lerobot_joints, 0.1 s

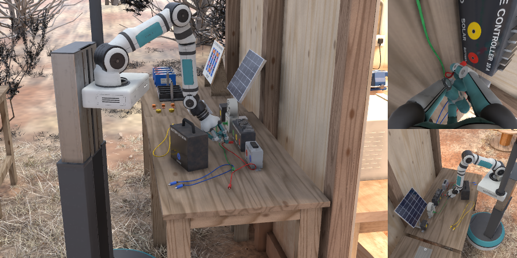R joints -42 58 118 -135 35 -133, 505 268 46, 62 2 -79, 51 -77 38, 31, tips 0 32 91, 9 -7 150, 4 11 150, -16 22 108, 18 5 106. Torso joints 872. Base. Camera 719 -1948 897, -15 93 -33, 99 16 -1
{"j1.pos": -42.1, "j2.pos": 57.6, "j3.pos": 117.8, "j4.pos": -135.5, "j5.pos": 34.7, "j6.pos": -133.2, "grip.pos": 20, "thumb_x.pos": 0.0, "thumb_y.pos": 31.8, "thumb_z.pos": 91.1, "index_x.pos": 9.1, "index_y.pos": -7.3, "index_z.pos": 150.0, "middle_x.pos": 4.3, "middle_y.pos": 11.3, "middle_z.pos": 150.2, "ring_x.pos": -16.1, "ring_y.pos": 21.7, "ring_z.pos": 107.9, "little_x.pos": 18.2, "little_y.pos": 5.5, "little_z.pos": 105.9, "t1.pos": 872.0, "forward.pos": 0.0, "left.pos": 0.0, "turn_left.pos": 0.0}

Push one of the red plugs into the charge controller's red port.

{"j1.pos": -41.8, "j2.pos": 57.9, "j3.pos": 117.7, "j4.pos": -136.8, "j5.pos": 35.7, "j6.pos": -131.8, "grip.pos": 11, "thumb_x.pos": 0.0, "thumb_y.pos": 27.9, "thumb_z.pos": 100.7, "index_x.pos": 6.4, "index_y.pos": -3.8, "index_z.pos": 148.5, "middle_x.pos": 4.9, "middle_y.pos": 7.2, "middle_z.pos": 148.9, "ring_x.pos": -16.1, "ring_y.pos": 21.8, "ring_z.pos": 107.9, "little_x.pos": 23.4, "little_y.pos": 7.9, "little_z.pos": 91.2, "t1.pos": 872.0, "forward.pos": 0.0, "left.pos": 0.1, "turn_left.pos": 0.0}
